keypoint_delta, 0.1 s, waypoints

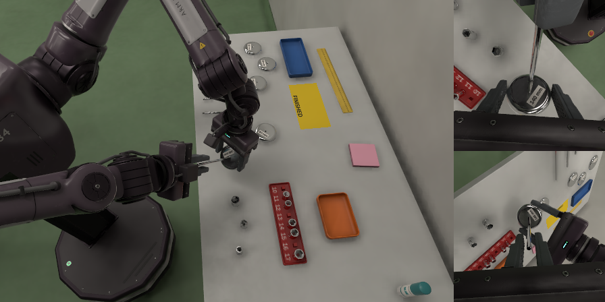R -59 585 310, 51 70 51, 9 -63 77, 16. L 3 668 373, -11 99 -11, -71 0 71, 69. Camera 1623, -1 86 51, 100 1 0

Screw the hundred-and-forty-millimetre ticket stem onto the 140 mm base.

R499500501503490510500511485 L501499500507501494492501507
